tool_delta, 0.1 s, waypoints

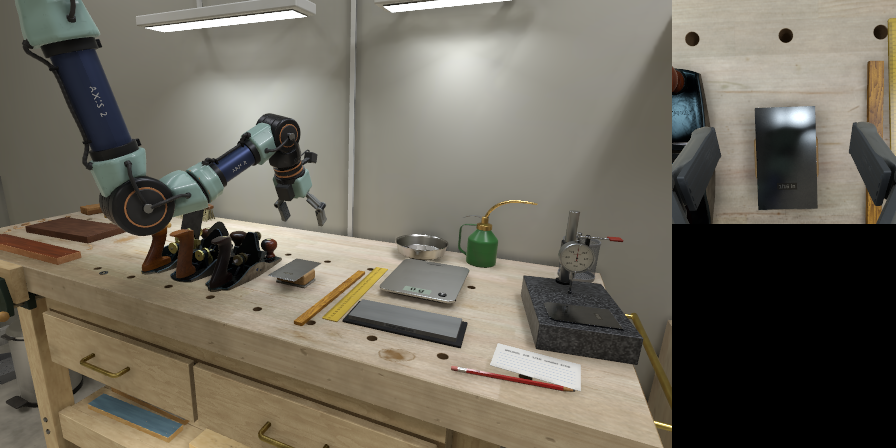R -75 246 956, 19 90 39, 90 0 -43, 88. Base. Camera 391, 0 26 97, 100 -1 0

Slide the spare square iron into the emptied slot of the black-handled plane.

R497500508500489500500 B500500500
